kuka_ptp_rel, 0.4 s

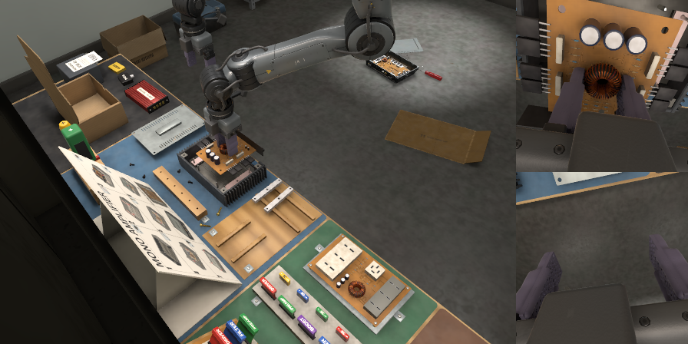R joints -53 12 -12 124 8 -70 9, 109 -221 172, 0 0 -100, 0 -100 0, 94. L joints -13 7 -47 90 21 -75 28, 224 31 94, 0 1 -100, 1 -100 -1, 36. Torso joints 767. Base. Camera 645 706 868, -40 -53 -75, -74 66 -7

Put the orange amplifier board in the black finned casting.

R: PTP_REL {A1 -0.03, A2 -0.03, A3 0.06, A4 0.01, A5 -0.05, A6 0.00, A7 -0.01}
L: PTP_REL {A1 0.21, A2 -0.15, A3 -0.72, A4 -0.27, A5 0.43, A6 0.01, A7 0.27}
L: GRIP(26.5)
